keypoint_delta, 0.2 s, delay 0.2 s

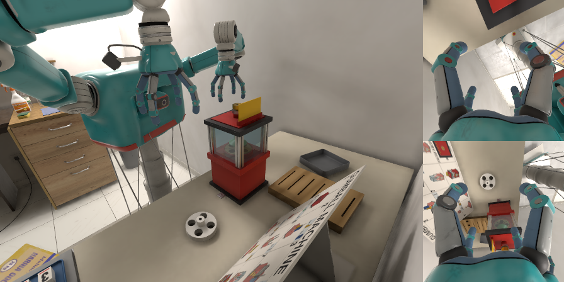R -104 119 410, 0 100 0, 20 0 98, 109, tips 0 -62 123, 61 0 124, 0 61 124, -61 0 124. L 50 179 751, 0 100 0, -47 0 -88, 110, tips 0 62 123, 62 0 123, 0 -62 123, -62 0 123. Base. Camera 484, -3 45 89, 100 7 0

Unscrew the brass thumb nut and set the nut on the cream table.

R505501508564499528436499471t500510500i483500500m500483500r517500500 L505448482497499529501499471t500490500i483500500m500517500r517500500
